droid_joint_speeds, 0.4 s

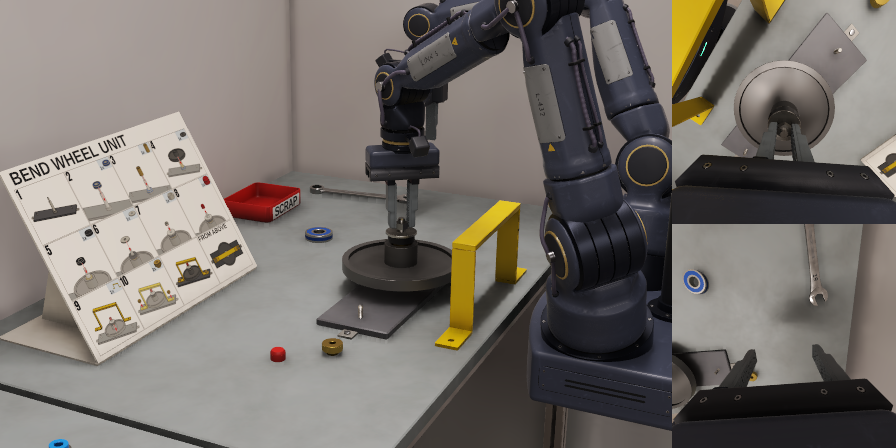R joints 0 26 0 78 -20 76 5, 513 -278 1022, 0 1 -100, 0 -100 -1, 80. L joints -48 25 -28 105 -8 61 152, 400 82 984, 0 0 -100, 81 58 -1, 19. Torso joints 487. Base. Camera -227 1544 1527, 43 -84 -33, -89 -45 -1

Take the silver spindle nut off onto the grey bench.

[0.00, 0.00, 0.00, 0.00, 0.00, 0.00, 0.00, 0.28, -0.01, 0.01, -0.01, -0.01, 0.00, 0.01, 0.05, 0.72, 0.000, 0.000, 0.000, 0.000]
